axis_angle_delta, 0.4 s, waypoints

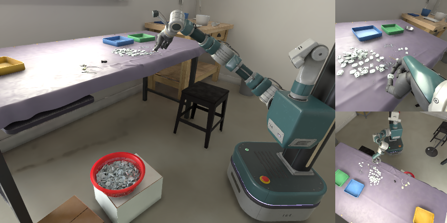R 689 -352 723, 45 -2 -89, -5 -100 -1, 5, tips 17 31 106, 18 60 108, 6 43 68, -10 41 60, -21 40 54. Camera 705 762 994, -9 -86 -50, -100 6 8

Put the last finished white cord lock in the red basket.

position: -3.0 13.5 1.8; rotation: 0.15 -0.63 0.76 16.8; gripper: 0.2; thumb: 0.1 0.1 -0.1; index: 0.0 -0.2 -0.1; middle: 0.0 0.0 0.0; ring: 0.0 -0.1 0.0; little: 0.0 0.0 0.0
